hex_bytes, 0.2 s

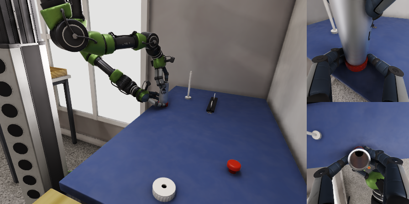R 68 245 892, 26 96 -13, -43 0 -90, 39, tips 0 -26 144, 12 29 146, -12 30 146. L 64 345 885, 93 34 9, 6 10 -99, 46, tips 0 29 143, 12 -32 147, -12 -35 147. Base. Camera 366, 1 37 93, 100 -4 0

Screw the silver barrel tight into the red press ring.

8087FF7F47F97EE819CF48006ED87D8008EB8548008FA8608057FE802800800800BFF80090A85F80071285B8006F085C800800800
